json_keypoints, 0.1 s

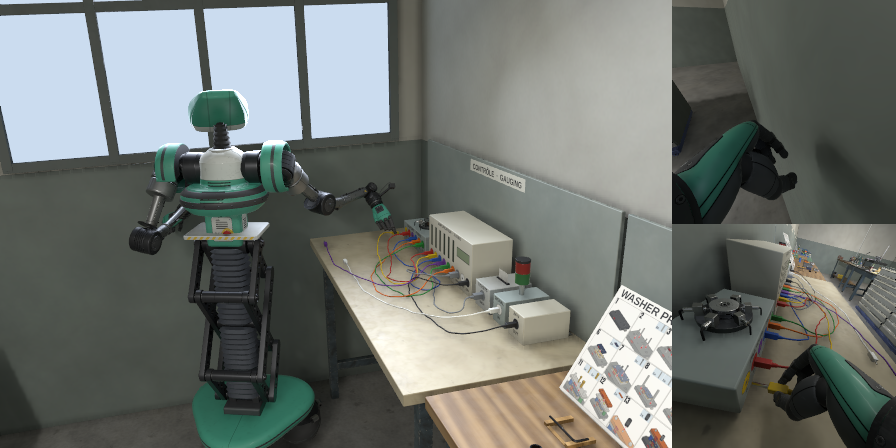R 397 -617 53, 5 -42 -90, -98 -18 4, 1, tips 15 35 124, 16 58 125, 7 45 63, -10 42 56, -22 41 51. L 282 365 100, 57 15 -81, 27 -96 2, 13, tips 15 -27 125, 15 -66 125, 6 -43 74, -10 -40 66, -22 -39 60. Base. Camera -2000 -735 850, 94 15 -30, 14 -99 -5
{"right": {"points": [391.8, -566.2, 161.9, 407.8, -615.2, 53.0, 387.0, -619.1, 53.8], "thumb": [14.5, 35.2, 123.6], "index": [15.8, 57.8, 125.1], "middle": [6.8, 44.8, 63.1], "ring": [-10.4, 42.3, 56.1], "little": [-21.8, 41.4, 50.9]}, "left": {"points": [212.8, 347.0, 196.5, 286.1, 348.9, 100.0, 277.3, 380.3, 99.5], "thumb": [14.8, -27.3, 124.8], "index": [15.1, -66.5, 125.4], "middle": [6.5, -43.4, 74.0], "ring": [-10.0, -40.4, 65.7], "little": [-21.6, -39.2, 59.6]}, "base": [0.0, 0.0, 0.000]}

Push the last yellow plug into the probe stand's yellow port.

{"right": {"points": [391.5, -566.9, 161.2, 407.1, -615.9, 52.3, 387.5, -619.7, 53.0], "thumb": [18.3, 58.3, 113.6], "index": [20.9, 33.4, 114.0], "middle": [6.7, 44.8, 62.9], "ring": [-10.6, 42.5, 55.8], "little": [-21.1, 40.5, 51.6]}, "left": {"points": [212.8, 346.8, 196.6, 286.0, 348.6, 100.2, 277.2, 380.1, 99.6], "thumb": [15.0, -27.3, 124.3], "index": [15.0, -66.4, 125.4], "middle": [6.4, -43.4, 74.1], "ring": [-10.0, -40.4, 65.4], "little": [-21.3, -39.2, 59.3]}}
